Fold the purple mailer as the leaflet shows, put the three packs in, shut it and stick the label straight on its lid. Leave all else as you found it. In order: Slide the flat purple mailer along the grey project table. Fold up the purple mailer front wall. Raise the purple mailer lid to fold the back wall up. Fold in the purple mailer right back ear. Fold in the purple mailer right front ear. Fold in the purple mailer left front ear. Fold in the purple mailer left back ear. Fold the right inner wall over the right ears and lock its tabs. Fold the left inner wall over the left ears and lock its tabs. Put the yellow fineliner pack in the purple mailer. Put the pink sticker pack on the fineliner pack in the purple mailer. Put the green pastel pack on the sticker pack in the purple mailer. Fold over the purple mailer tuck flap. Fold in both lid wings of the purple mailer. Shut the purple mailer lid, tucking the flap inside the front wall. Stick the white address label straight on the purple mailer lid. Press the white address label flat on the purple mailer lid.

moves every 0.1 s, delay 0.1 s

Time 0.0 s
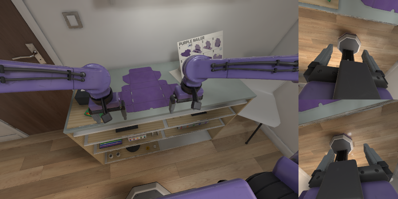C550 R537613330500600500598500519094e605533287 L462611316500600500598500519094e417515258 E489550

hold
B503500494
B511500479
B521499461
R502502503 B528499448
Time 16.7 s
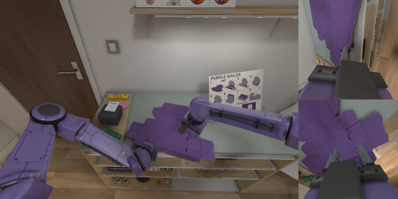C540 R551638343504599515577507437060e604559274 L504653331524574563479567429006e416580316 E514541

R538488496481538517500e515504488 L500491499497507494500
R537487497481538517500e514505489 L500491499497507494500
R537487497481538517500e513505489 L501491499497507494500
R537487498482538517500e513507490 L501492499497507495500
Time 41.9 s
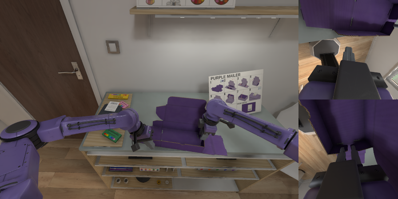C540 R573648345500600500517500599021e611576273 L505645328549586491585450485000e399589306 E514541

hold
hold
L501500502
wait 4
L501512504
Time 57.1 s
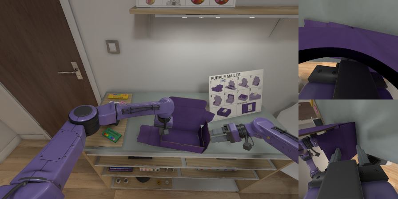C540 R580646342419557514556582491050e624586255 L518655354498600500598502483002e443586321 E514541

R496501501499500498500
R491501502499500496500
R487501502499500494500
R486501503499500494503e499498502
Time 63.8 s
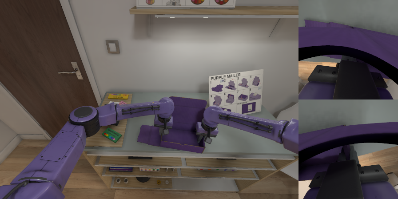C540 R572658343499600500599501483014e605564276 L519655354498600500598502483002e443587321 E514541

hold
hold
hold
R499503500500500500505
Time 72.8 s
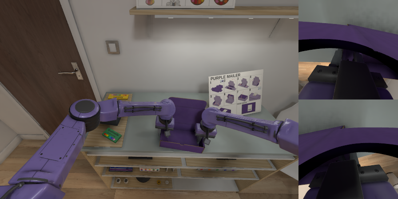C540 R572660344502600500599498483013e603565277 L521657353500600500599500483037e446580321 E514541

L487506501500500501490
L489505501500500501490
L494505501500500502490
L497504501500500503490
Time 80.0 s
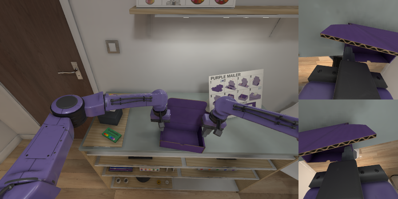C540 R572643343487599502598514483000e610559269 L518642353513599498598487483000e435575321 E514541

R498511500500500500500 L501511499
R499512500 L501511500
R500511500 L500511500
R500510500 L500510500
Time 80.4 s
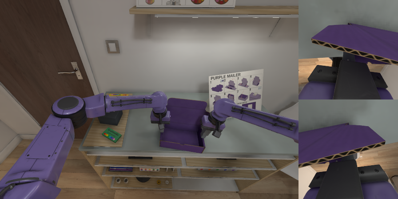C540 R572645344486599502598514484000e610561270 L518645352514599497598486483000e435576321 E514541

R500510499 L500510500
hold
R501510499
hold
hold
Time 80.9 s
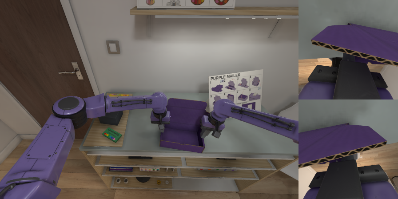C540 R572646345486599503598514483000e610561271 L519646353514599498597486483000e435576322 E514541

R504489495e506495493 L495489497e493495498
R506470489e510486484 L488471494499501501500e484485498
R505460476499500499500e516478474 L476462495498504502500e477481496
R501459461500501498500e518474467 L463463497497508504519e473483494
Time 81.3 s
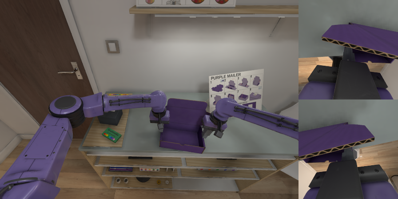C540 R572642341486599502598514483000e611560268 L516642351514599497598486483000e433575320 E514541

R497471444499502496500e521476461 L448477500496513506500e471490493
R495481434499503495500e521479457 L437490506494517508540e470496493
R494488430498503495500e521483454 L430498510493519510529e468499492
R494490427498503495500e520487453 L425500511492520510524e468500490
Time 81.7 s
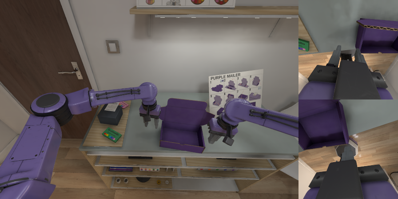C540 R572632326490599503598510481000e618552258 L501634352507599492595491470048e424571319 E514541

R493490424498503495500e518491453 L418499510493520510500e465500488
R493490423498503495500e516494453 L412498510493520510500e464500484
R492490423498502494500e515498453 L407497510493519510503e462501482
R493491428498502495500e513503455 L404498510493519510500e462502481
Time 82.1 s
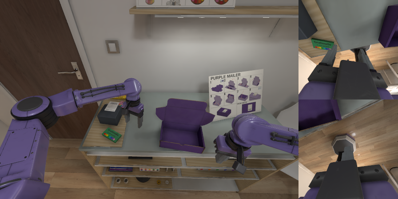C540 R571629302496600502597505478000e624549242 L476634355494599484587497451072e413571315 E514541

R495494447498502496500e509504468 L403498511493519510500e464503480
R497497469 L403498511493519510500e467502479
L403497511493519510500e470503479
L403497511493519510500e472504479
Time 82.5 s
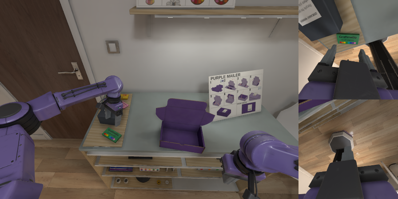C540 R569627287500600501597501476000e628550230 L446633359481596480575501434072e402572309 E514541

L403497512493519510500e475505480
L403496512493519510500e477506480
L403496511493519510500e480510483
L402496511493519510500
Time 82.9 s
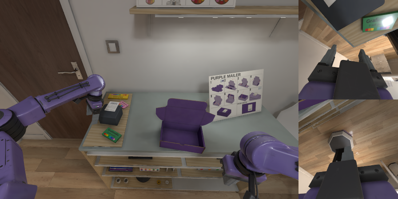C540 R569627286500600500597500476000e628550230 L416632362468592478560503420072e393573302 E514541

L402497511493518510500
L402497512494518510500
L402496512494519510500
L407496511494518510500
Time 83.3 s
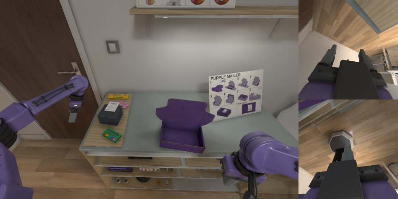C540 R569627286500600500597500476000e628550230 L386632366455587480544502410072e388576297 E514541

L431496508495514508500
hold
hold
hold
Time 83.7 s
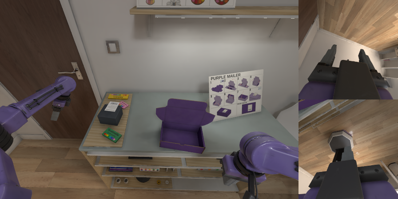C540 R569627286500600500597500476000e628550230 L366631368446582482531499405072e386577295 E514541

L498500500
hold
hold
B501500499
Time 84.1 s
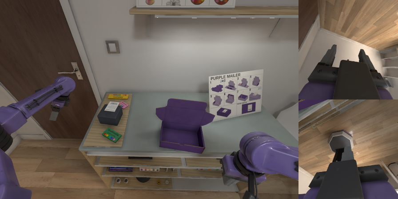C540 R569627286500600500597500476000e628550230 L365630368445582483530500405072e386577295 E514541

B507500491
B518500475
L503500503 B530499460
B540499451
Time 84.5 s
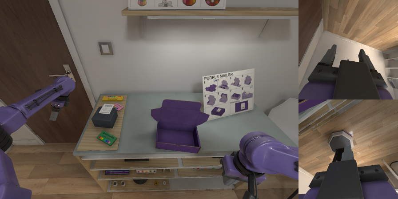C540 R569627287500600501597500476000e628550233 L365630369446582483530500405072e385577293 E514541

R503502503 L504501505 B546498445
B548498440
B545498441
B539499450
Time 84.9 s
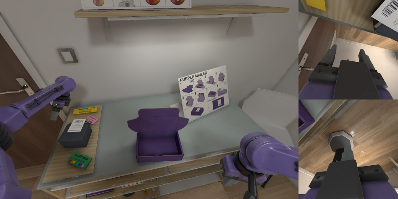C540 R569627286500600500597500476000e627550230 L366631368445582482530499405072e384577289 E514541

B529500462
B516500479
L496499496
R497498497
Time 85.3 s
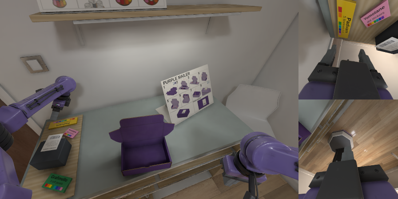C541 R569628285500600500597500476000e627550228 L365631368445582482530499405072e385577294 E514541

hold
hold
hold
hold
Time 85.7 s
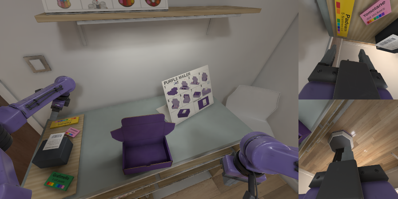C540 R569627286500600500597500476000e628550230 L365630369445582483530500405072e386577295 E514541

hold
hold
hold
hold
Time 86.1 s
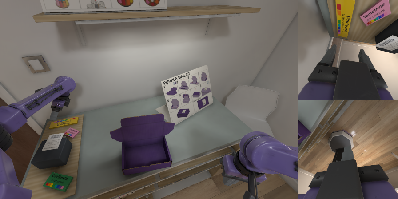C540 R569627286500600500597500476000e628550230 L365630369445582483530500405072e386577295 E514541

L500506507502500493500
L499512513504501487500
L498518517506501481500
L497522518506501481500
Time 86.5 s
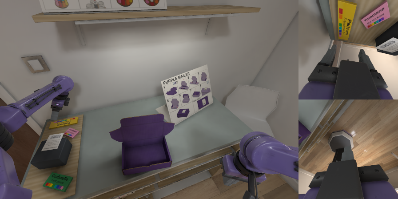C540 R569627286500600500597500476000e628550230 L365632371452586485530499404072e386577295 E514541

L497530514505501485500
L498539509504501490500
L497545504
L495546501
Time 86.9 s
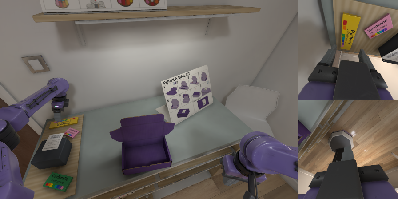C540 R569627286500600500597500476000e628550230 L364640375466593489529499404072e388579297 E514541

L493542499
L491536498500500500497
L492525497
L496514498500500500497
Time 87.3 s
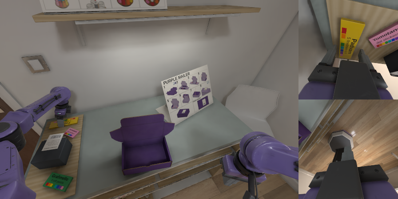C540 R569627286500600500597500476000e628550230 L362654375467594490529500404070e390583299 E514541

L499506499501500500497
L500502499501500500497
L500501500500500500497
L500500500500500500497
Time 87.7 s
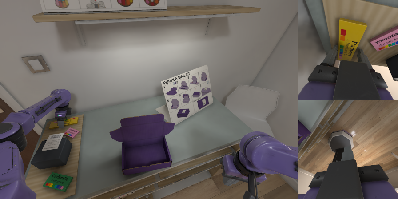C540 R569627286500600500597500476000e628550230 L361658374467594490529500404063e390584299 E514541

L500500500500500500497
L500500500500500500497
L500500500500500500497
L500500500500500500497
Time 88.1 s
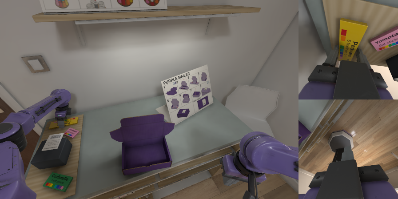C540 R569627286500600500597500476000e628550230 L361658374467594490529500404057e390584299 E514541

L500500500500500500497
L500500500500500500497
L500500500500500500497
L500500500500500500497
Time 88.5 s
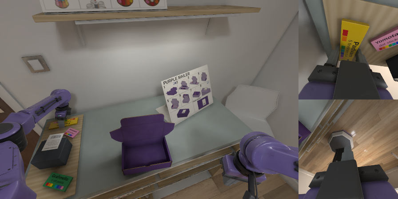C540 R569627286500600500597500476000e628550230 L361658374467594490529500404052e391584299 E514541

hold
L500500500500500500497
L500500500500500500497
L500500500500500500497
L501489500500500500497
L503470501500500500497e494493494
L506451501500500500497
L507439502500500500497
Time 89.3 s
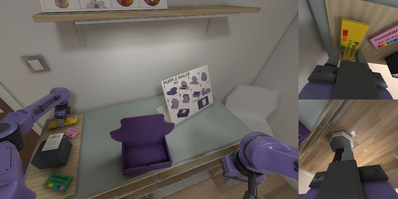C540 R569627286500600500597500476000e628550230 L362654374467594490529500404051e390583299 E514541

L509438499500500500497
L513441496500500500497
L523455485500500500497
L539473469499501500497
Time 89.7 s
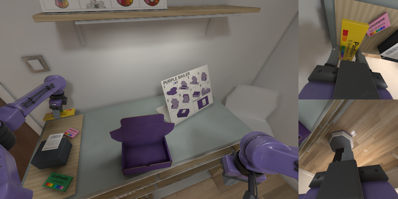C540 R569627286500600500597500476000e628550230 L365634374467594491529500404051e387578296 E514541

L553489454499501500497
L562499444499501500497
L566504440499501500497
L568506439499501500497
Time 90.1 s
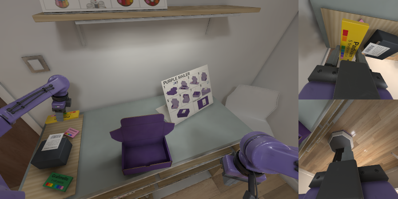C540 R569627286500600500597500476000e628550230 L381630361467594491527501404051e380576286 E514541

L568506439499501499497
L568506439499501499497
L568506438499501499497
L568506438499501499497
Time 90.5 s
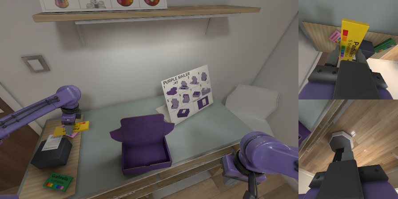C540 R569627286500600500597500476000e628550230 L402632343466594492526501403051e375577277 E514541

L568506438499501499497
L568506438498501499497
L568506439498502500497
Re500500500 L568506439498502500497e514498529
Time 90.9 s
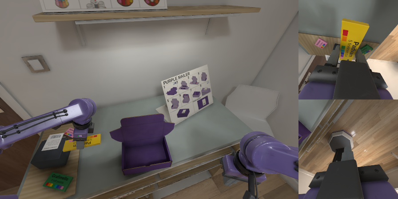C540 R569627286500600500597500476000e628550230 L423633324467594493524501403051e375578276 E514541

L556505448
L537504464
L518502481499500499497
hold
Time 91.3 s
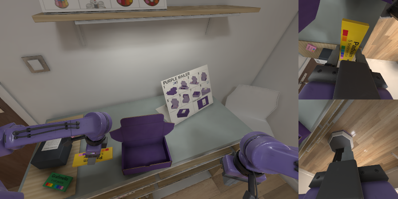C540 R569627286500600500597500476000e627550230 L438634311466594493522501403051e379577284 E514541

L502501497500500499497
L501501499500500499497
L501500500500500500497
L501500500499500500497
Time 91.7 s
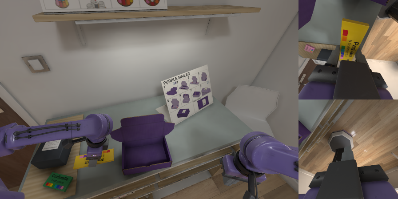C540 R569627286500600500597500476000e628550230 L440635309467594493523500403051e379577285 E514541

Re500500500 L500500500499500500497e501493501
L500500500500500500497e502489501
L500500500500500500497e502484501
Le502484501
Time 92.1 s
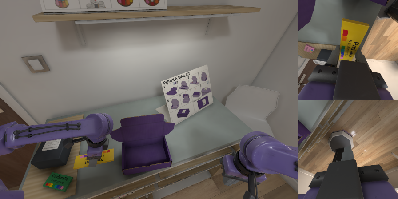C540 R569627286500600500597500476000e628550230 L440635309467594492523500403051e379576285 E514541

Le501482500
Le502481500
Le502480500
Le503478500
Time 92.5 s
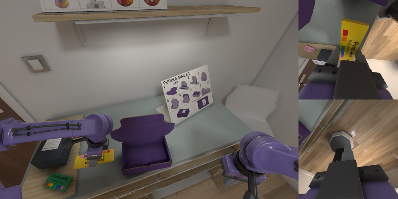C540 R569627286500600500597500476000e628550230 L440635309467594492523500403051e380570286 E514541

Le506476501
L500499500500500500497e507472500
Le509470500
L500499500500499500497
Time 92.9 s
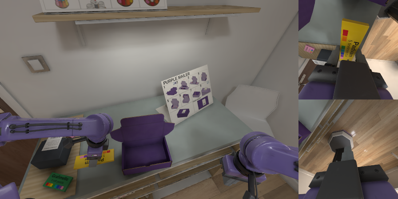C540 R569627286500600500597500476000e628550230 L440635309467594492522499403051e382563286 E514541

L500499500500499500497e504483499
L500500500500500500497
L499500500500500500497
L500500500500500500497
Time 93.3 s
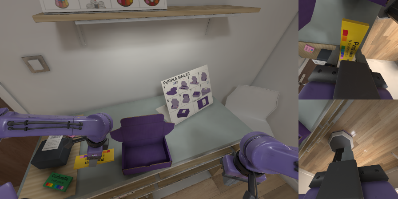C540 R569627286500600500597500476000e628550230 L440635309467594492523500403051e383557286 E514541

L500500500500500500497
L500500500500500500497
L500500500500500500497
L500500500500500500497
L500499500500500500497
L500499500500500500497
L500499500500500500497
L500500500500500500497
L500500500500500500497
L505500501500500500497
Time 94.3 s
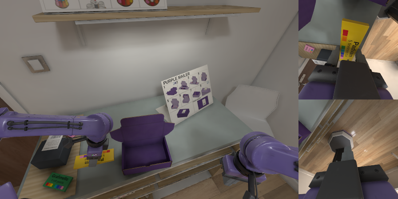C540 R569627286500600500597500476000e628550230 L440635309467594492523500403051e384557286 E514541

L522502505
L543503510501501500500
L560505513500502500500e564470550
L570506515500503499500e571478550
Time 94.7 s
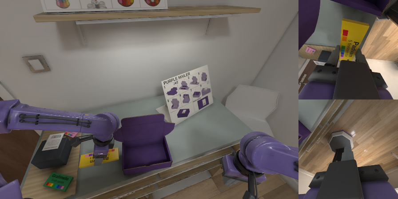C540 R569627286500600500597500476000e628550230 L447635311466594492523500403051e390552291 E514541

L573507515500503499500e572488545
L572507515500503498500
L572507514
L572507514500502498500e570502525
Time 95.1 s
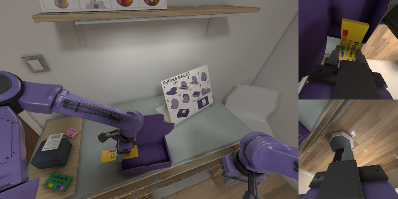C540 R569627286500600500597500476000e628550230 L468637316465594493520500402051e412545306 E514541

L573507514500502499500e569508521
L568506513500502499500e562511516
L549505509
L527502505501501499500
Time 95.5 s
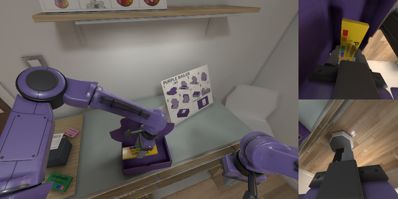C540 R569627286500600500597500476000e627550230 L490639320465594493518499402051e434547313 E514541

hold
hold
hold
hold
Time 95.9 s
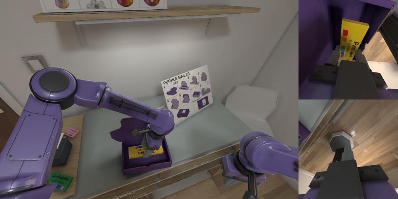C540 R569627286500600500597500476000e628550230 L495640321466594494517500401051e440548315 E514541

L501500500
hold
L500507500
L499519500
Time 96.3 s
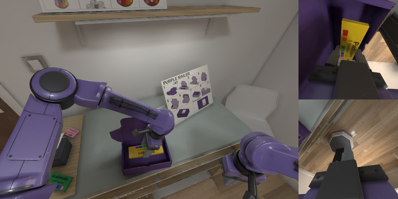C540 R569628286500600500597500476000e628550230 L495640321466594494517500401051e440548315 E514541

L499530500
L500536500e506523509
L500536500e507522508
L500533500e506521507
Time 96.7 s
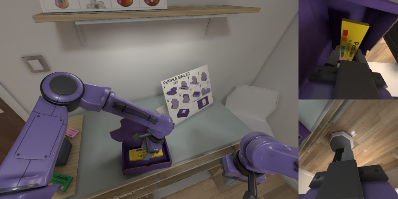C540 R569627286500600500597500476000e628550230 L495649321466594494517500401051e442552316 E514541

L500528500e506516505
L500524500e506514504
L500518499e503511503
L500511500500500499516
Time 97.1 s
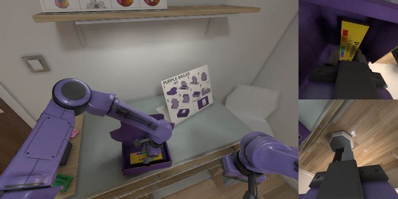C540 R569627286500600500597500476000e628550230 L495658321466594494517500401051e444558318 E514541

hold
hold
hold
hold
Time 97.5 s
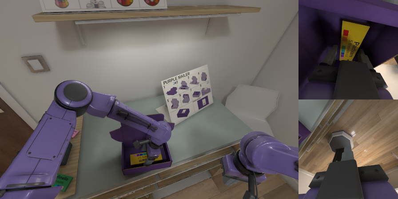C540 R569627286500600500597500476000e628550230 L495659321467594494517500401067e444560319 E514541

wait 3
L500481500
L500462500
L500446500e488469490
L495443498500499501500
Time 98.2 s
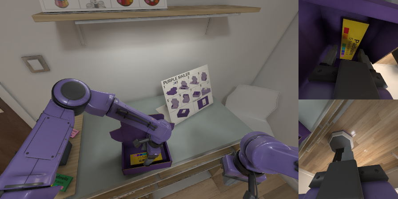C540 R569627286500600500597500476000e628550230 L495655321467594494517500401067e443557318 E514541

L477453494501493501500
L457467490501487500500e453474483
L437480486502480500500e436482480
L425488484503477500500e424488474
